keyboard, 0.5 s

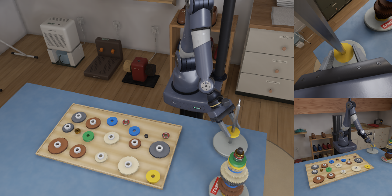R 308 916 767, 47 70 -53, -75 1 -66, 56. Base. Camera 1017, -4 68 73, 100 6 0

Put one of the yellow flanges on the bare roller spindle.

> f58 s1 x10
